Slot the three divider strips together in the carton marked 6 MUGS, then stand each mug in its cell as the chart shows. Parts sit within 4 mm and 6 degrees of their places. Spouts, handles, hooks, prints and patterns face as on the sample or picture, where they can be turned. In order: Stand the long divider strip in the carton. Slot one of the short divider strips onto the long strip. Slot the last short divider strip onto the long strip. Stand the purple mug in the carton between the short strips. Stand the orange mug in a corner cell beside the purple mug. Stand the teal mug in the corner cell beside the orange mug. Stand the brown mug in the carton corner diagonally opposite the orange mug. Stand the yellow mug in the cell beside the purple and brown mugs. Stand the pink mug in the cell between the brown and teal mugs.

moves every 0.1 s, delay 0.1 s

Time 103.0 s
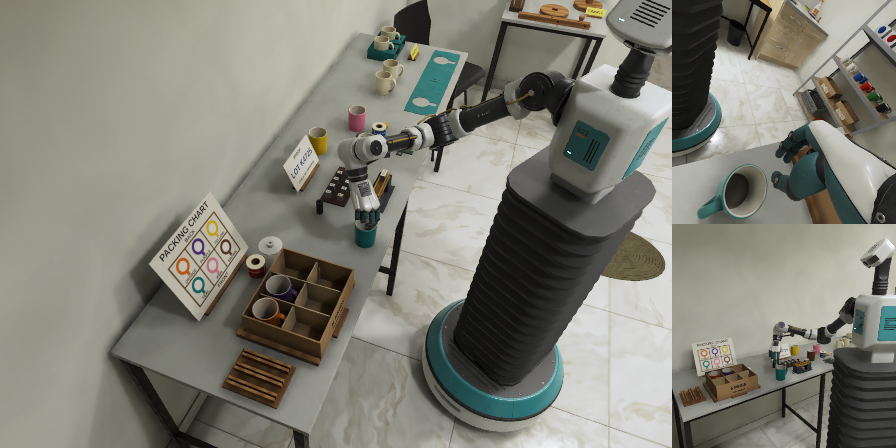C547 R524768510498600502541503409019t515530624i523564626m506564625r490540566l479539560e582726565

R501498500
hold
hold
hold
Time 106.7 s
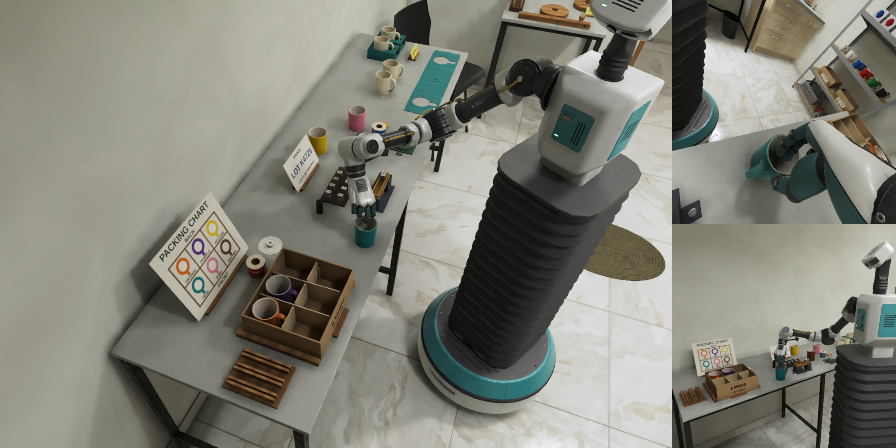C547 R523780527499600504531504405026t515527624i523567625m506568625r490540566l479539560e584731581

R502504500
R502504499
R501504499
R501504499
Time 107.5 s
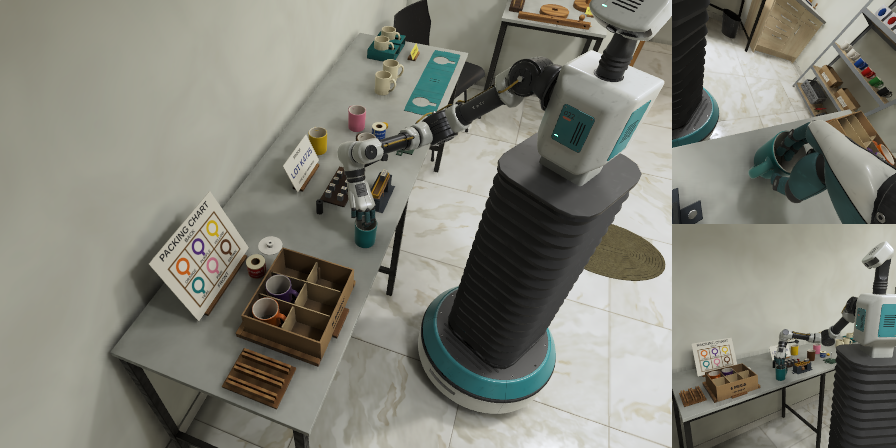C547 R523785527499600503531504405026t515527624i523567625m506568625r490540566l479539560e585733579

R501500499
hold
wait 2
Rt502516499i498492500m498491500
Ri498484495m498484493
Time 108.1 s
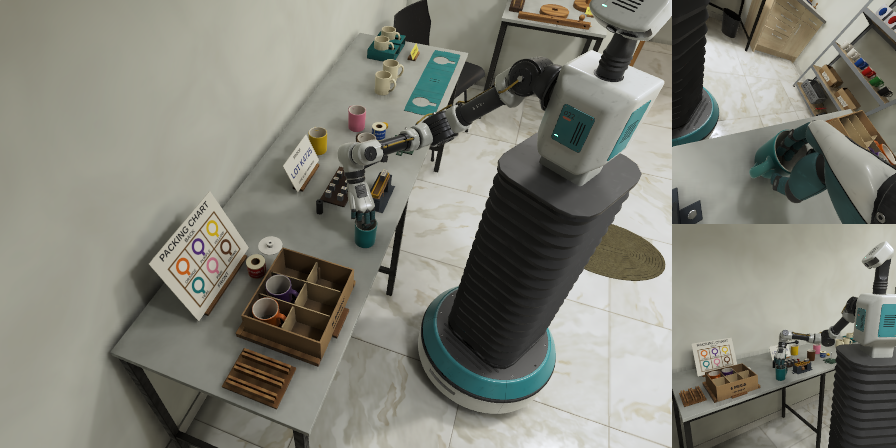C547 R523786527499600504531504405026t515527624i523567625m506568625r490540566l479539560e585733579

Ri498484494m499485492
Rt501515497i499484493m501485491
Rt501519495i499485492m501486490
Rt501524492i498485492
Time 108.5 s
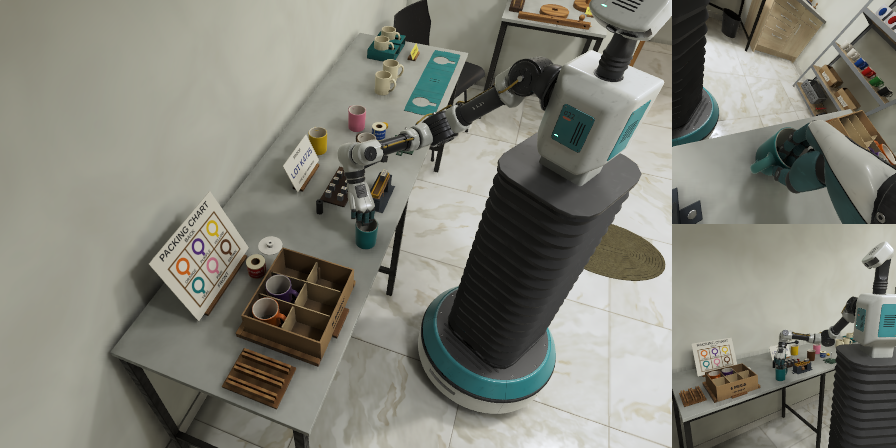C547 R523786527499600503531504405001t517537625i522554622m505552619r490540566l479539560e585733579

Rt501529489i498486492m500488490
Rt501532486m500489492
Rt500532485m500491494
Rt497534484
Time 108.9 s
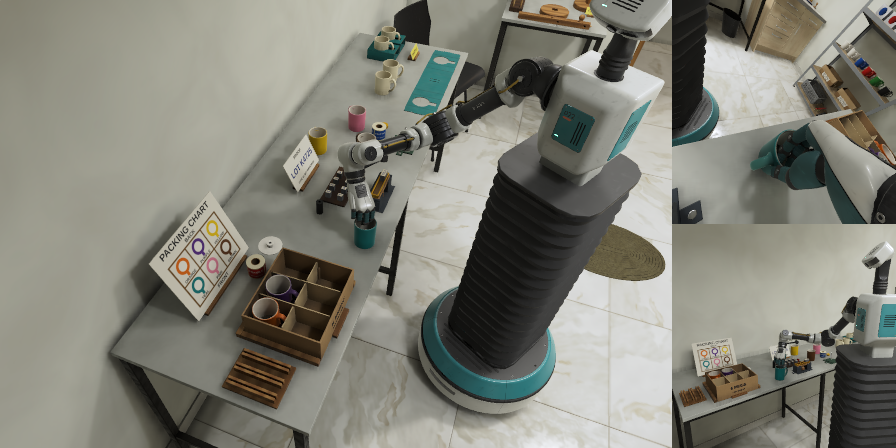C547 R523786527499600504531504405000t518535626i524551621m505549616r490540566l479539560e585733579

hold
hold
R501492500
R501482500
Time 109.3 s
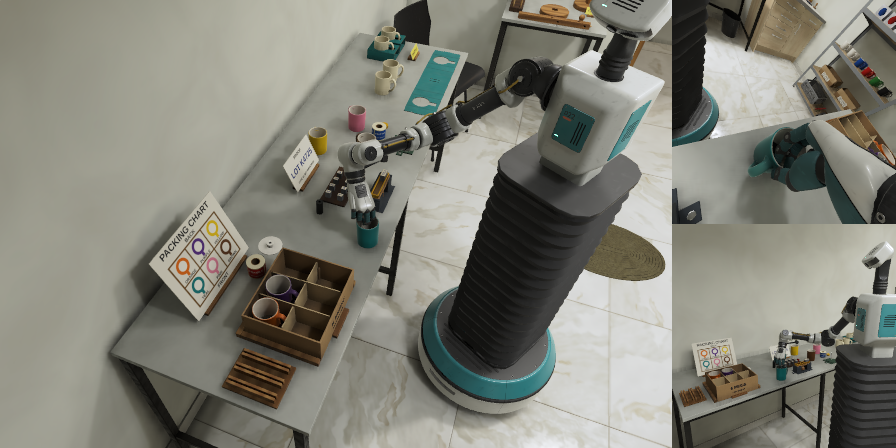C547 R523786527499600503531503405001t516534626i525549620m506550617r490540566l479539560e585733579

R500469500
R501458499
R501450498
R501447496500502500500
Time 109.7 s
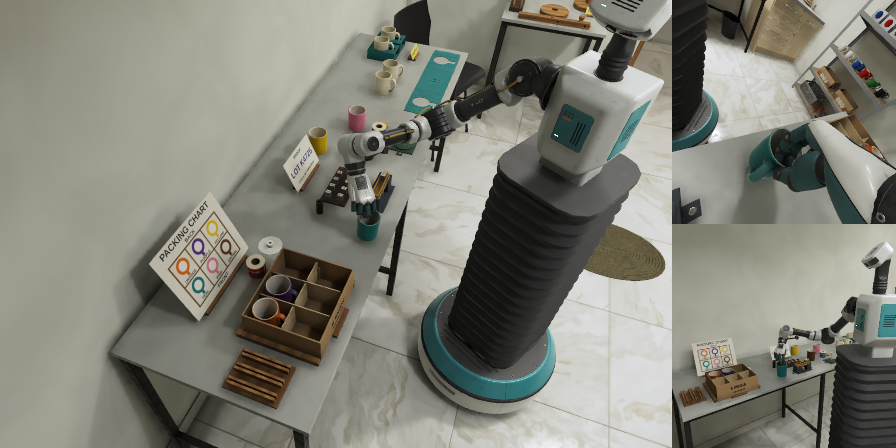C547 R523775528499600504531504405000t514535626i525549619m506552618r490540566l479539560e583729583

R497456487500511500500
R494470476501520500500
R492484468501525500500
R491493465501527500500
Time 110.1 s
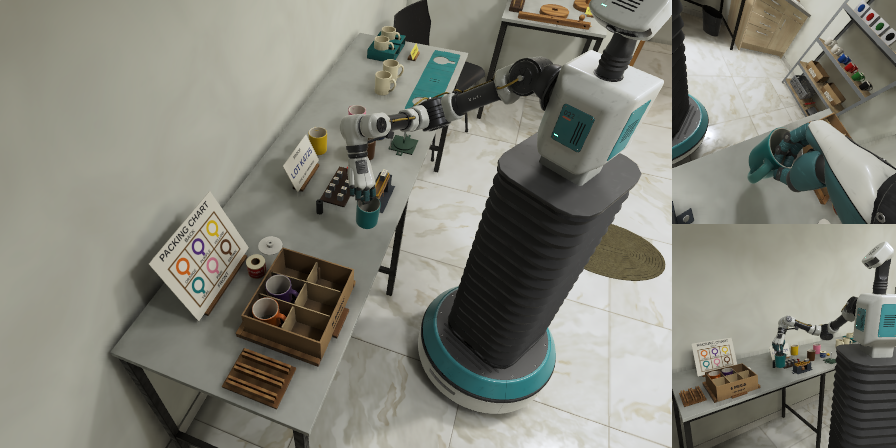C547 R521758523499600505517505402000t513535626i525548619m506552618r490540566l479539560e580725585

R491498465502529500500
R491498465502529500500
R491498465501529500500
R491498465501529500500
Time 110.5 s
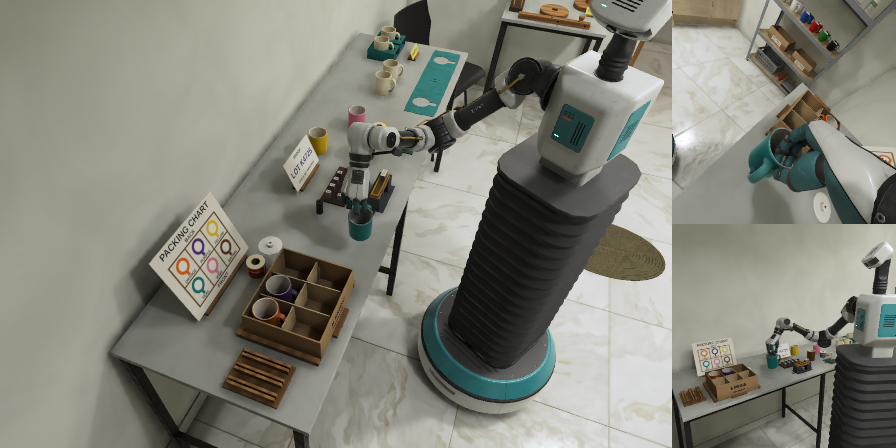C547 R517757508503600507477507403000t513535626i525548619m506552618r490540566l479539560e582734568

R491498465502529499500
R491498466502529499500
R491498466502529500500
R491498466502528500500
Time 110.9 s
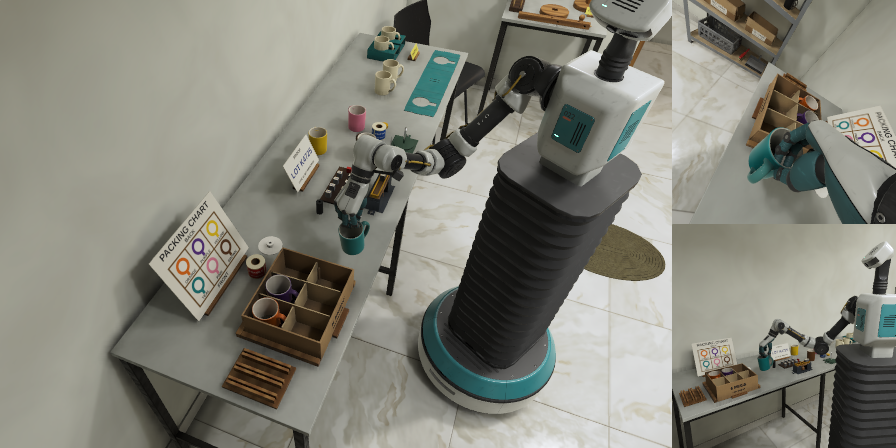C547 R513757494508599507439510421000t513536626i525548619m506552618r490540566l479539560e586738544

R491498466501529499500
R491498467501528499500
R492498470501525500500
R493498473501522500500
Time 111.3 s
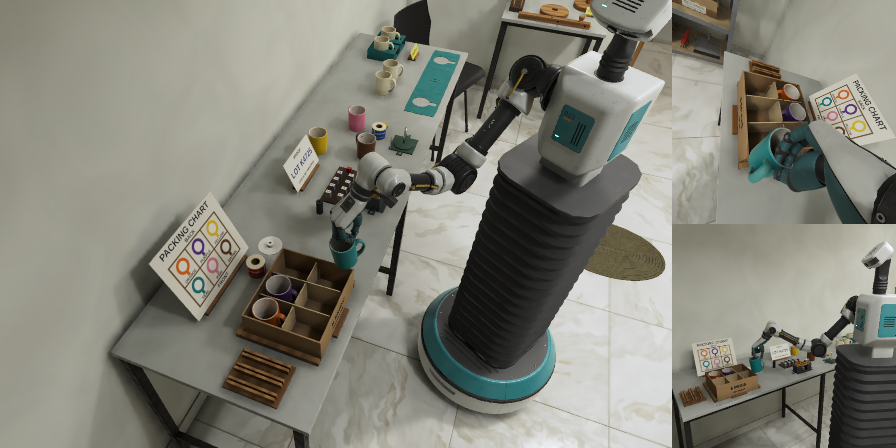C547 R508757480512599504413513453000t513536626i525548619m506552618r490540566l479539560e589734524

R496498481501517500500
R498498488501511500500
R500498495500505500500
hold
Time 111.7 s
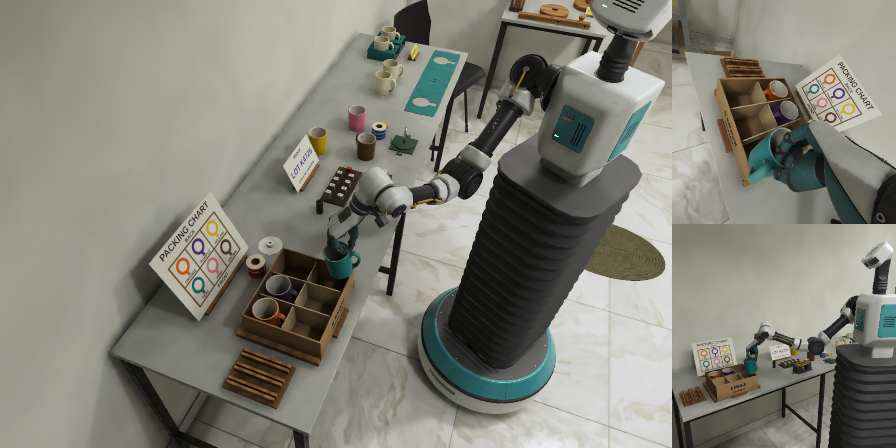C547 R506757471514599502404514476000t513536626i525548619m506552618r490540566l479539560e589729514

R501497500500500501500
hold
R502498499
hold
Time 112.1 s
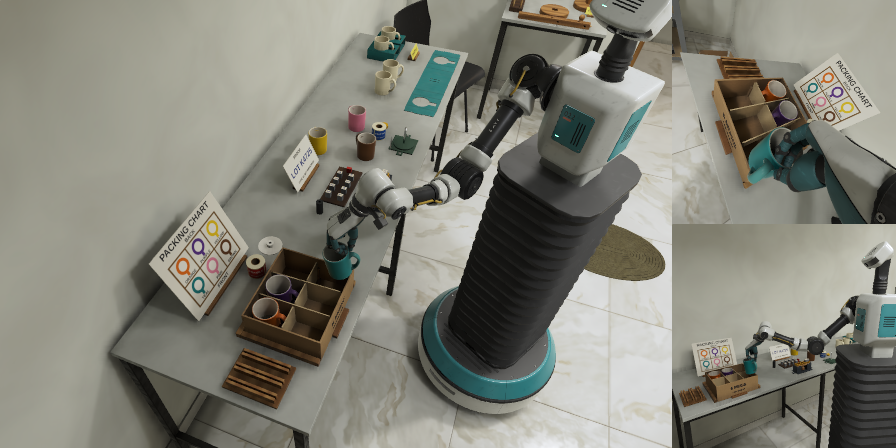C547 R506757471513599502403513478000t513536626i525548619m506552618r490540566l479539560e589728513

hold
hold
R502497501
hold
hold
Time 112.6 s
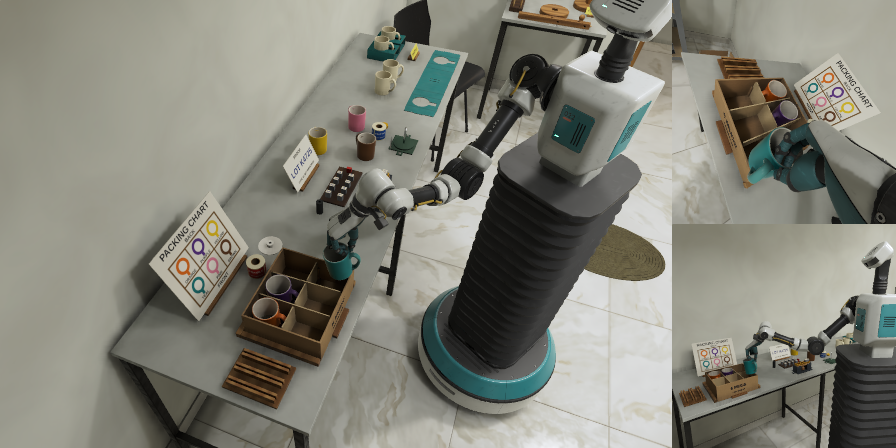C547 R506757471513599502403513478000t513536626i525548619m506552618r490540566l479539560e590729513

hold
R501498500 B502501500
B508503500
B517506500
B525510500
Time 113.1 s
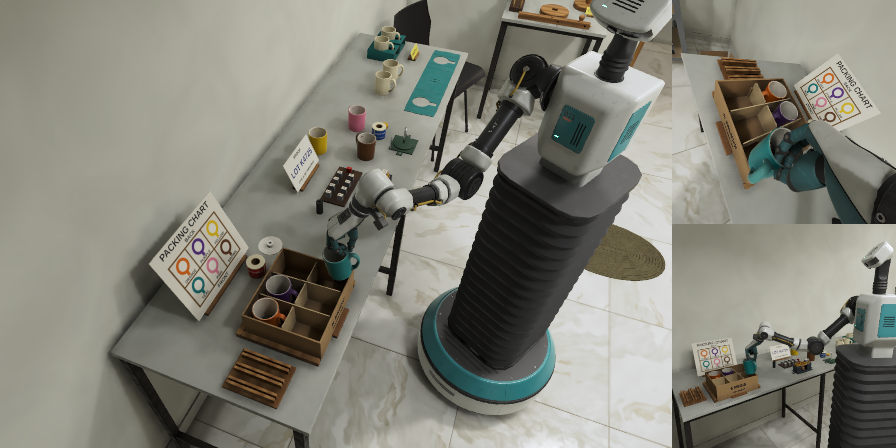C547 R505757469513599502403513477000t513536626i525548619m506552618r490540566l479539560e589729512

B532513500
B538515500
B542517500
B542517499
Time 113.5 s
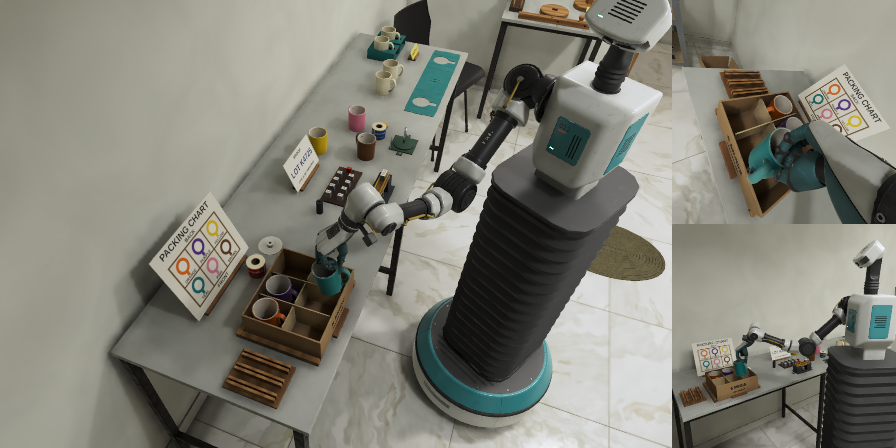C547 R497757455513599502403513477000t513536626i525548619m506552618r490540566l479539560e582728499

B541516499
B539515500
B535514500
B529512500
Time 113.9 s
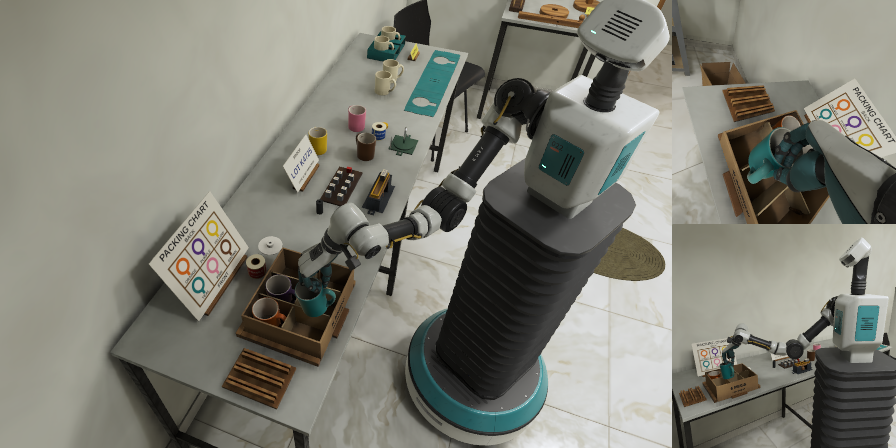C547 R486757437513599502403514478000t513536626i525548619m506552618r490540566l479539560e570729479

B522509500
R503496501 B513505500
hold
hold
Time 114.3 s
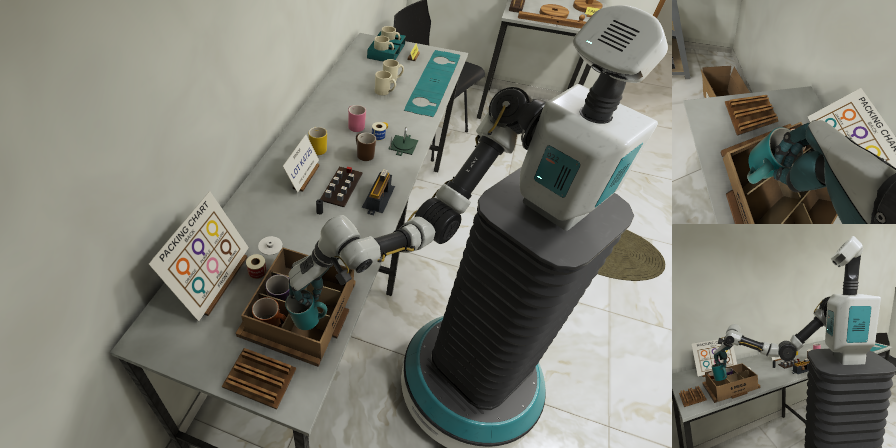C547 R482757430513599502403514478000t513536626i525548619m506552618r490540566l479539560e567729474

hold
hold
hold
hold
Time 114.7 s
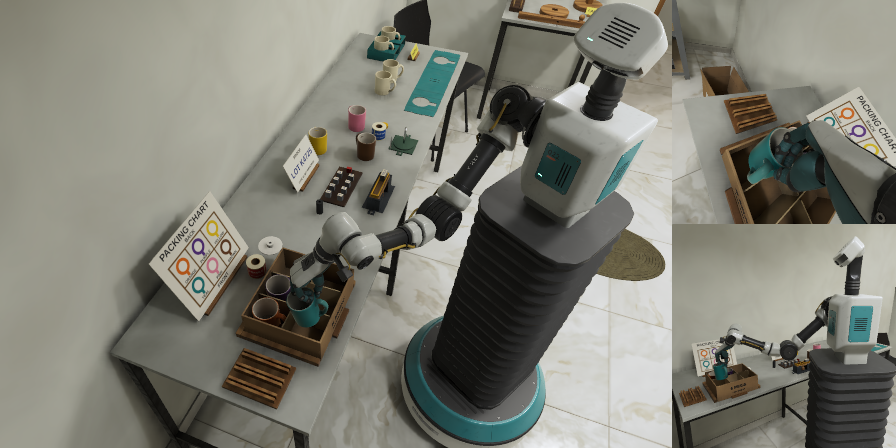C547 R483757432513599502403513478000t513536626i525548619m506552618r490540566l479539560e567729474

hold
hold
hold
R502498500500503502500
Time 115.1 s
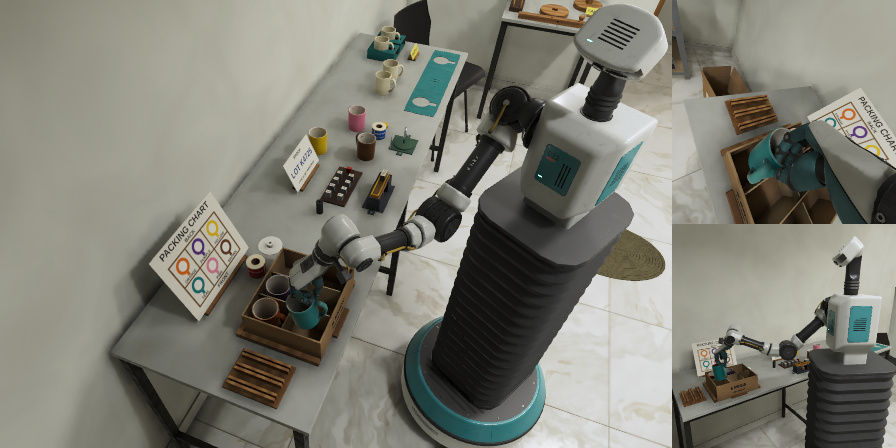C547 R483757431513599502403513478000t513536626i525548619m506552618r490540566l479539560e567729473

R502499498500506504500
R503500497499509507500
R503500498499511508500
R504501499500513509500
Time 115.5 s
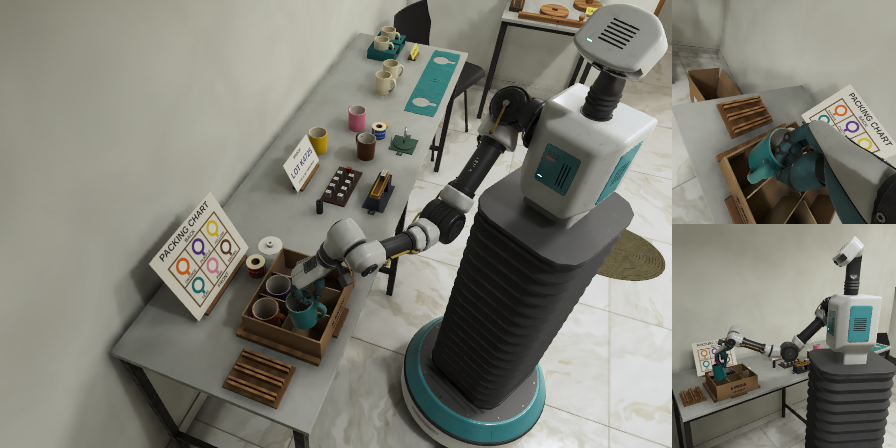C547 R483758430507600500401507487000t513536626i525548619m506552618r490540566l479539560e569730472

R503501499500512509500
R503505499500509507500
R502508500501506505500
R502510500
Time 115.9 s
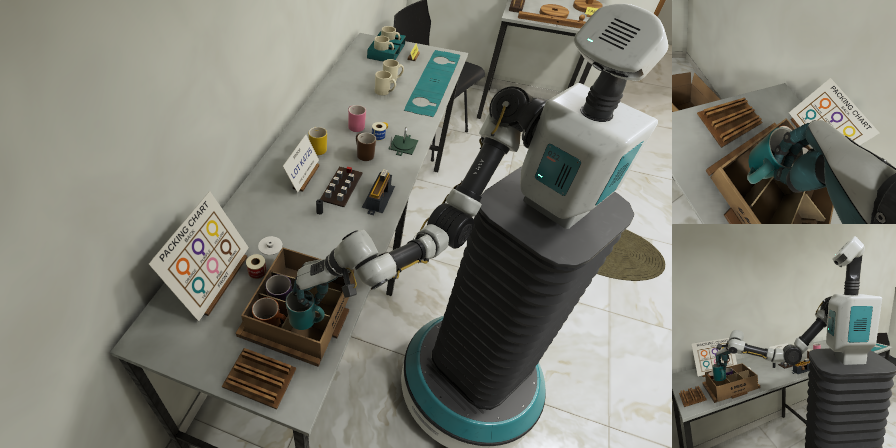C547 R483760430496600500400496503000t513536626i525548619m506552618r490540566l479539560e575732471

R502512500500501501500
R501515500
R502519500
R502523499
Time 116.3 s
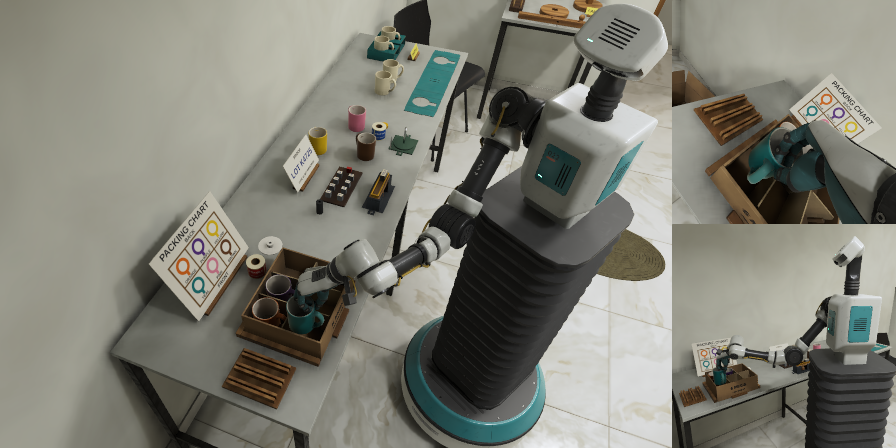C547 R483767430495600501400495504000t513536626i525548619m506552618r490540566l479539560e576734471

R502524499
R502525500
R502524500
R502519500
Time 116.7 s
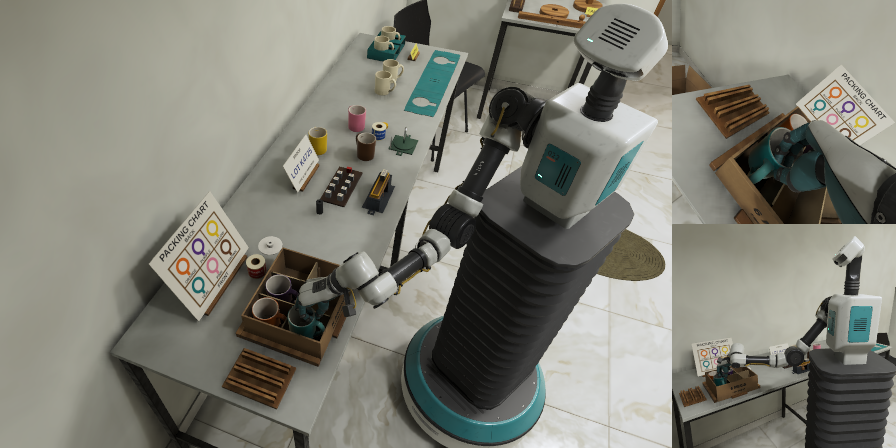C547 R483778430495600501400495504000t513536626i525548619m506552618r490540566l479539560e577735473

R502512499
hold
R501499500
R501497500
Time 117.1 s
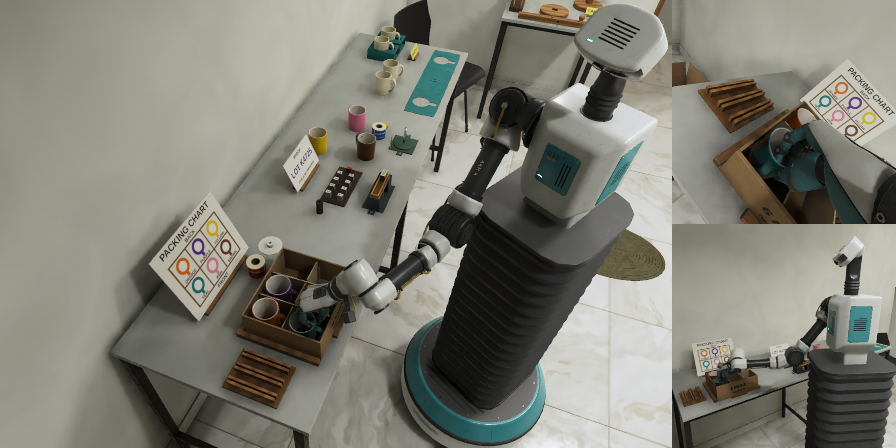C547 R483784429495600501400495504000t513536626i525548619m506552618r490540566l479539560e577736473

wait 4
R501496499
hold
hold
hold
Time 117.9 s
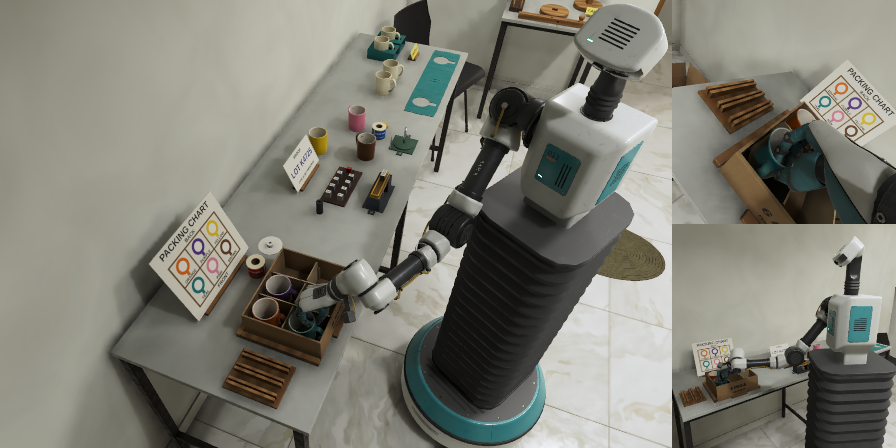C547 R483783429495600501400495504000t513536626i525548619m506552618r490540566l479539560e577735473

R502502500500500500500t499505498i497495497m499494496
R502506501t500501500i500499500m500499500
R502505501t500498500i501502501m500502501
Rt501498500i502505501m501506502
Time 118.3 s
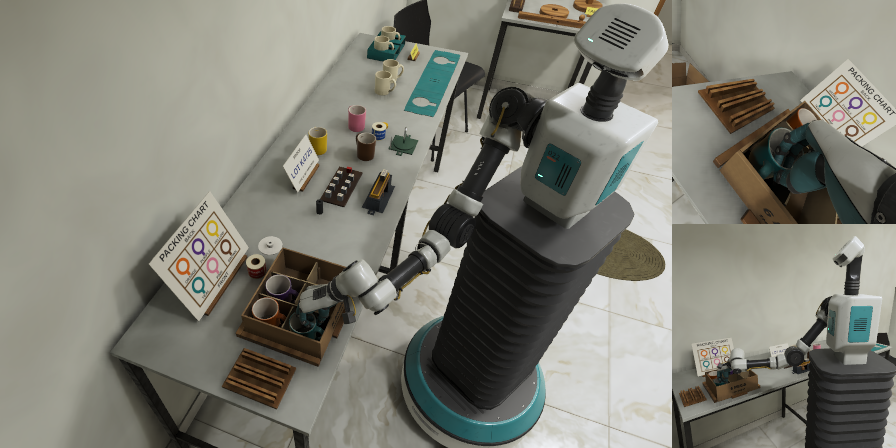C547 R483784429495600501400495504002t512532626i525548619m506551618r490540566l479539560e577735473

Rt502492499i503510502m501510503
R501498500t502494499i501515504m500513505
R501490500t502498499i499513505m500508505
R502480500t501502499i498504503m499502503
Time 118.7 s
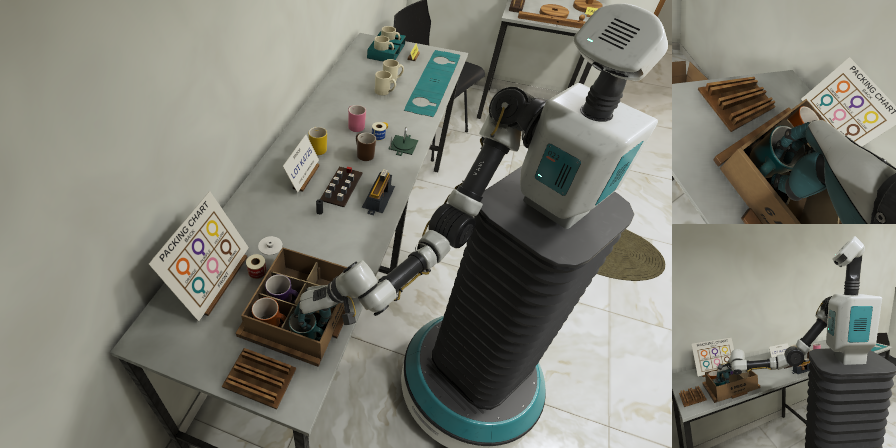C547 R483785430495600501400495504021t514527625i528561623m507564623r490540566l479539560e577735473

R502468500i497499501m499498501
R501461503500497500500t501502500m500498501
R502466516500488499500i498500501
R504477531500479499500
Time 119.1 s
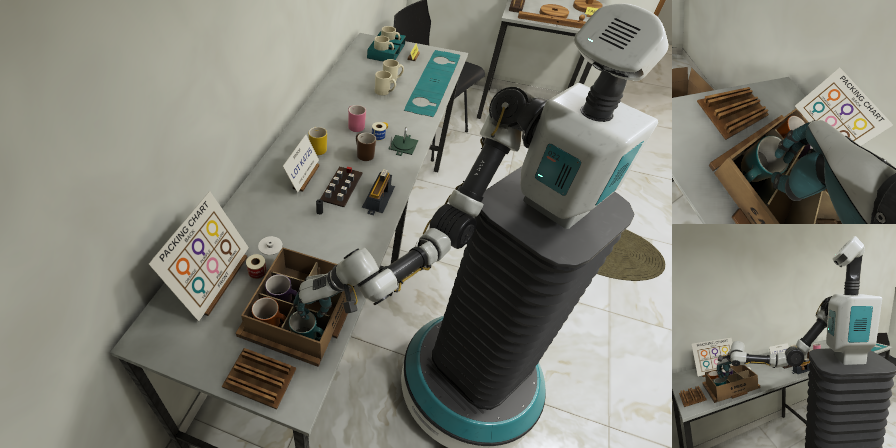C547 R483772430495600500400495501019t515529624i524563625m506563625r490540566l479539560e577735473

R506488541500473499500
R506494543500471499500
R506498542501470499500
R506499541501470499500
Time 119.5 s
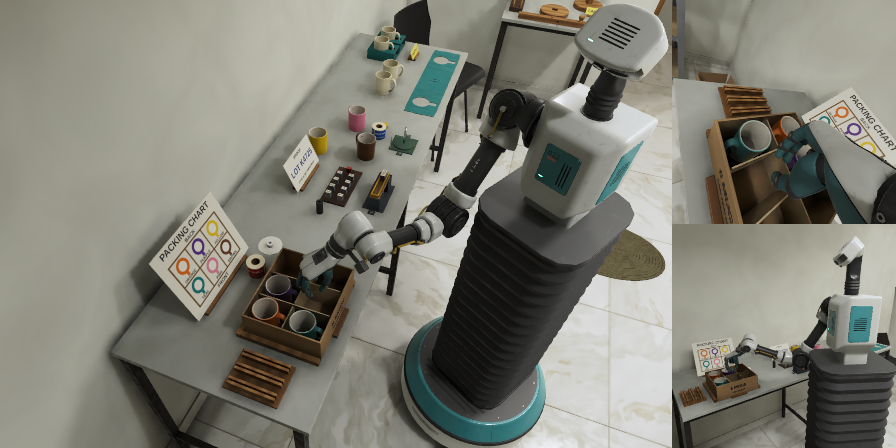C547 R486769450497600499409497458019t515530625i524563626m507563625r490540566l479539560e576744496

R505498540501470499500
R506498541501470498500
R506498542500470498500
R506498542500470499500
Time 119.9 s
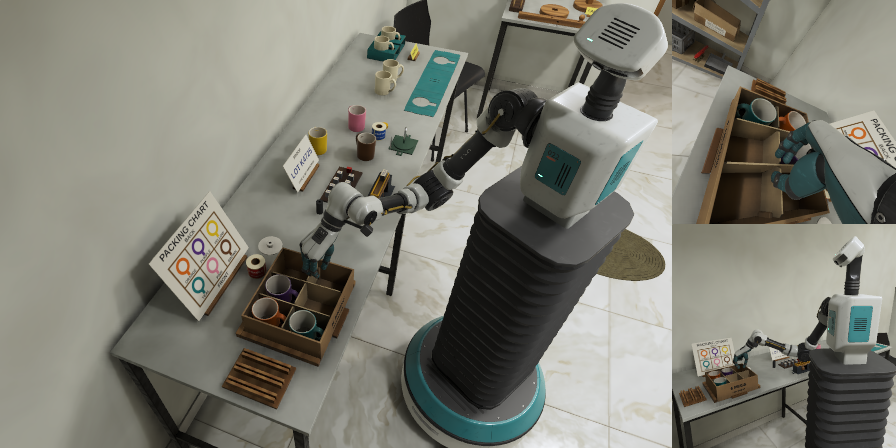C547 R488769464498600500431499427019t515530625i524563626m507563625r490540566l479539560e571744517

R505498542500470499500
R505498541501471499500
R505498541501471499500
R505499542501471499500
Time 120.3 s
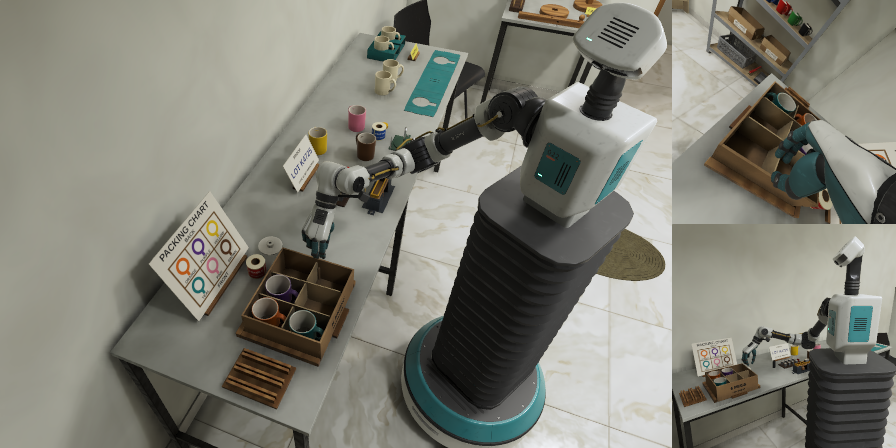C547 R490768482499600501469500405019t515530625i524563626m507563625r490540566l479539560e564732544

R505499542501471499500
R504498542501471499500
R505498542501470499500
R505498541501471499500
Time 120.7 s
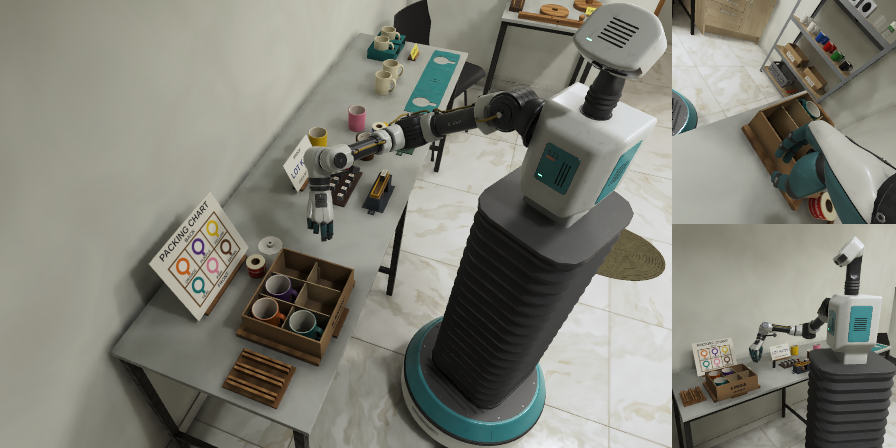C547 R492768500499600502511502401018t515530625i524563626m507563625r490540566l479539560e559719556

R505499537501473500500
R505499533501476500500
R504498524501483500500
R503498516501489500500
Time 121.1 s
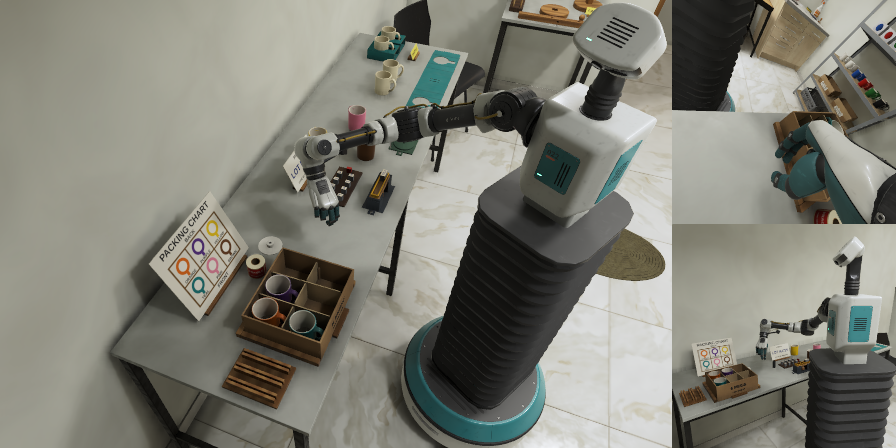C547 R494768515498600502546503411018t515530625i524563626m507563625r490540566l479539560e556714557

R502499507501494500500
hold
hold
hold
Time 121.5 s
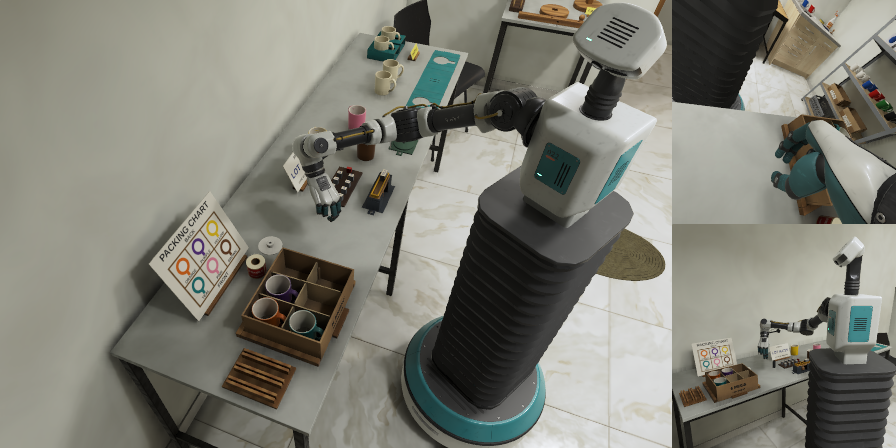C547 R494768518498600503553503415018t515530625i524563626m507563625r490540566l479539560e555713557

hold
hold
hold
R501499499
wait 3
B499499499
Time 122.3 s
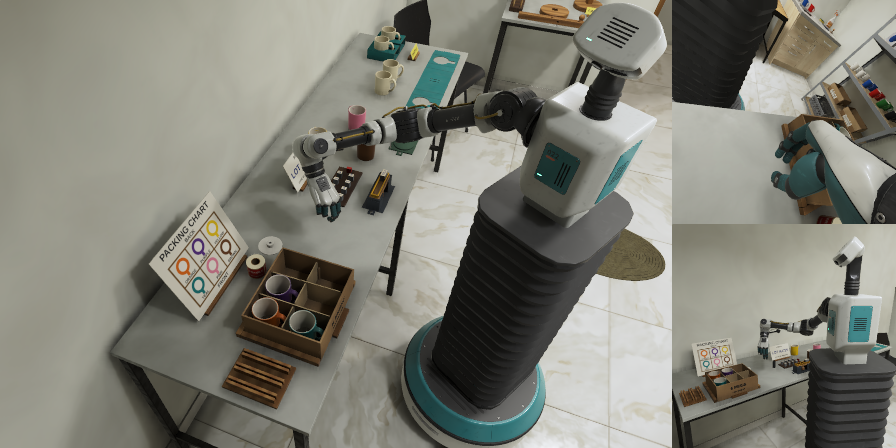C547 R494769518498600503553503415018t515530625i524563626m507563625r490540566l479539560e555714556

B497497497
B494493494
B491488491
B488485488
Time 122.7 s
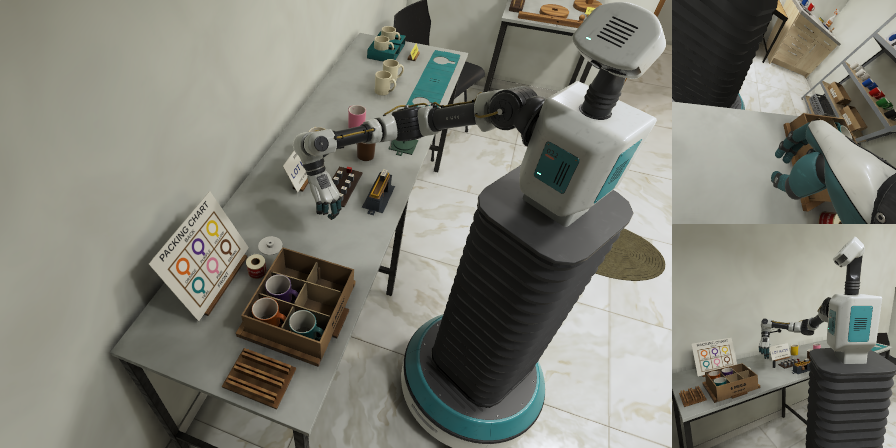C547 R494769522498600503552504415018t515530625i524563626m507563625r490540566l479539560e555714559

B485482484
B482478482
B480476480
B478474477
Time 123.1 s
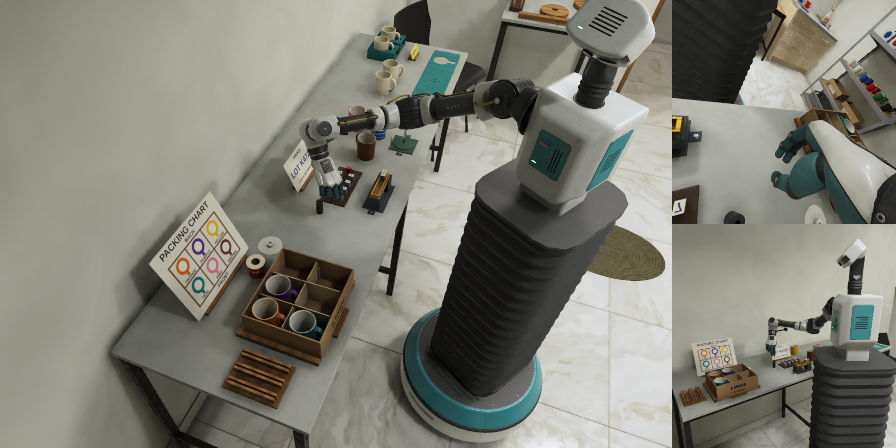C547 R497769540499600503548503412018t515530625i524563626m507563625r490540566l479539560e559714573

B476472475
B475470475
B474468474
B473468472
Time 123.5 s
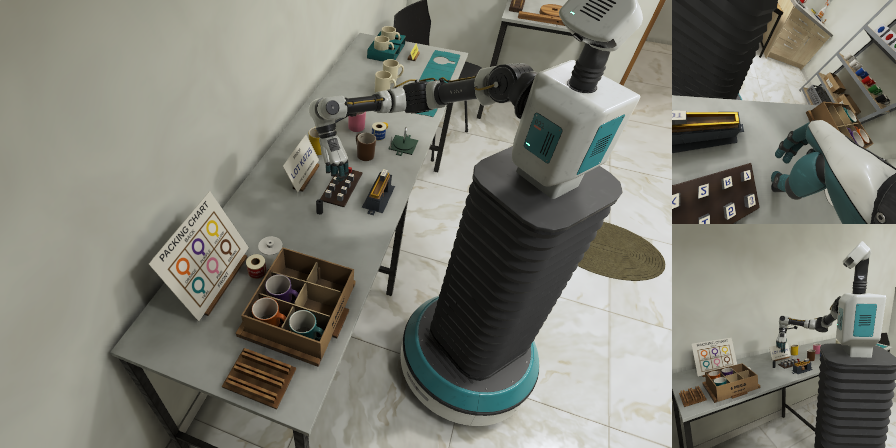C547 R503769568499600503541503409018t515530625i524563626m507563625r490540566l479539560e567714595

B472468472
B473468473
B474469474
B475470474
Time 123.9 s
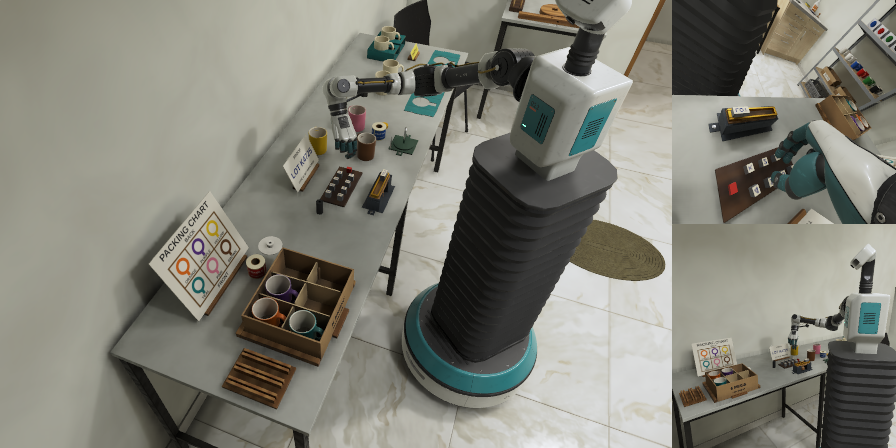C547 R511769598499600503533503406018t515530625i524563626m507563625r490540566l479539560e578714619

B476471475
B478473477
B480476480
B482479482
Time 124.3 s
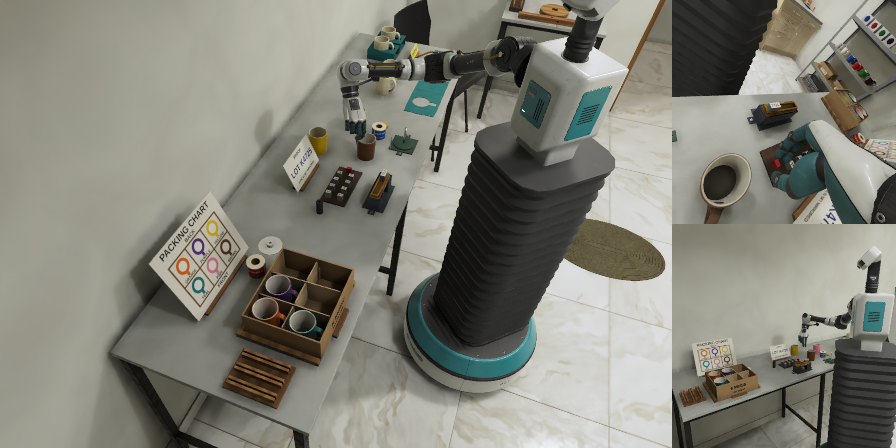C547 R521769623499600503526503403018t515530625i524563626m507563625r490540566l479539560e589714640

B484482484
B487485487
B491489491
B494492494
